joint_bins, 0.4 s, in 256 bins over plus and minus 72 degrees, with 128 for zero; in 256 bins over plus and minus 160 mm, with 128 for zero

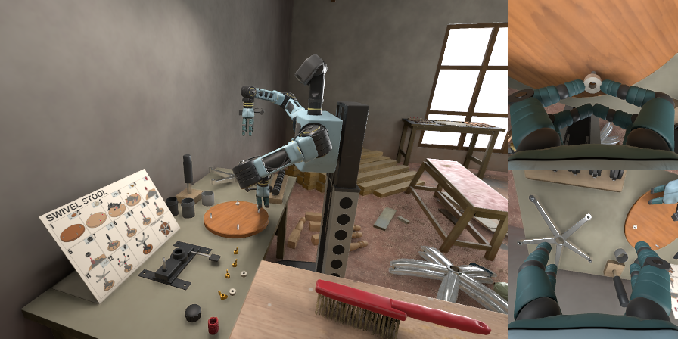R joints 147 70 -124 119 -65 99 136, 376 -290 389, 0 0 -100, 0 100 0, 112, tips 19 -66 131, 19 66 131, -19 66 131, -19 -66 131. L joints 66 16 -108 113 -121 78 25, 270 -5 47, 0 0 -100, 19 -98 0, 16, tips 19 15 108, 19 -17 108, -19 -6 108, -19 6 108. Torso joints 652. Base. Camera 227 1143 670, 7 -94 -34, -100 -8 2

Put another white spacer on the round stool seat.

128 128 128 128 128 128 128 255 128 128 128 128 128 128 128 128 128 128 128 128 125 127 125 123 124 124 127 3 128 128 128 128 128 128 128 128 128 128 128 128 128 128 128 128
